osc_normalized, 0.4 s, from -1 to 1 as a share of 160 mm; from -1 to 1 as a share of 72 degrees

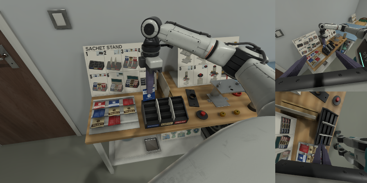R 457 -311 178, -13 6 -99, -94 31 14, 3. L 333 83 462, 34 -78 -53, -90 -44 7, 128. Base. Camera 139 -44 570, 60 -39 -70, -54 -84 0

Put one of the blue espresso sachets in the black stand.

[0.014, -0.059, -0.082, -0.003, 0.016, -0.060, 0.90, 0.000, 0.000, 0.000, 0.000, 0.000, 0.000, -1.00, 0.000, 0.000, 0.000]
